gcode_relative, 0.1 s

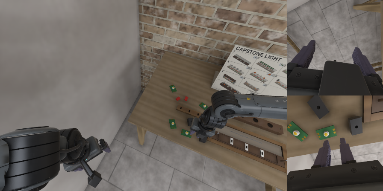R 293 -346 918, 0 0 -100, -74 -68 0, 26. L 340 120 1077, 0 0 -100, 20 -98 0, 94. Base. Head -22 57. Camera 224 -26 1574, 50 -20 -84, -37 -93 0

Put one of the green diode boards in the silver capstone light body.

M100 (base) -2.7 -5.1 1.7
